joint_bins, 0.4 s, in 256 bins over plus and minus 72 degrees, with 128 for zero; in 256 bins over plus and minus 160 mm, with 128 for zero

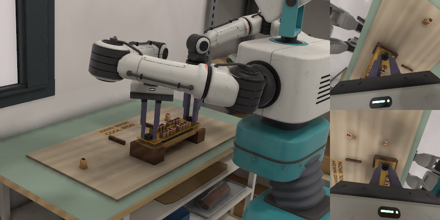R joints 109 25 -111 104 104 -74 157, 425 -85 91, 0 0 -100, -99 -12 0, 24. L joints 99 40 -100 113 95 -84 -156, 407 148 91, 0 0 -100, 75 67 0, 25. Torso joints 357. Base. Camera -451 1110 615, 61 -73 -32, -75 -66 8

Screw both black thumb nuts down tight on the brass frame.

128 128 128 128 128 128 139 73 127 128 129 128 128 127 117 71 128 128 128 128
